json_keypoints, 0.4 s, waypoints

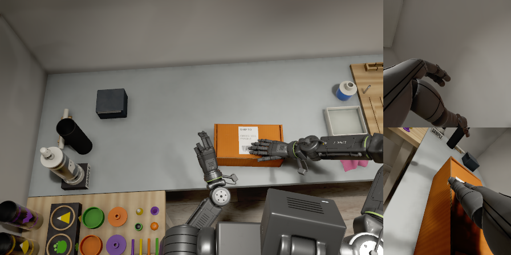R 447 -83 857, 1 13 -99, 28 95 13, 25, tips 47 87 63, 22 121 81, 6 129 84, -15 122 81, -34 103 71. L 460 178 991, 83 41 -37, -39 -3 -92, 62, tips 13 -2 105, 20 -77 106, 5 -76 106, -8 -34 55, -18 -33 50. Base. Camera -1 148 2113, 42 6 -91, 4 -100 -5
{"right": {"points": [446.1, -98.7, 976.2, 440.9, -104.3, 854.3, 453.5, -61.2, 860.2], "thumb": [47.0, 87.2, 62.6], "index": [22.2, 120.8, 81.1], "middle": [5.6, 129.2, 84.0], "ring": [-15.3, 122.0, 81.2], "little": [-33.5, 103.3, 71.3]}, "left": {"points": [359.5, 128.6, 1035.0, 443.8, 176.8, 953.6, 475.6, 179.2, 1028.7], "thumb": [12.6, -1.9, 104.8], "index": [20.0, -76.5, 105.8], "middle": [5.0, -75.9, 105.6], "ring": [-8.2, -34.1, 55.4], "little": [-17.9, -32.9, 50.0]}, "base": [0.0, 0.0, 0.000]}

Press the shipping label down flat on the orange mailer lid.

{"right": {"points": [442.9, -130.0, 1018.8, 438.1, -136.0, 897.1, 450.9, -95.0, 902.3], "thumb": [47.1, 86.7, 62.3], "index": [21.9, 120.6, 81.4], "middle": [5.5, 126.6, 88.2], "ring": [-14.4, 121.8, 82.0], "little": [-33.5, 103.6, 70.9]}, "left": {"points": [359.7, 129.4, 1034.9, 444.0, 177.7, 953.4, 475.7, 180.0, 1028.5], "thumb": [12.7, -2.0, 104.8], "index": [19.9, -76.7, 105.8], "middle": [5.0, -76.0, 105.6], "ring": [-8.2, -34.2, 55.4], "little": [-17.3, -32.9, 49.3]}, "base": [-0.1, 0.0, 0.000]}
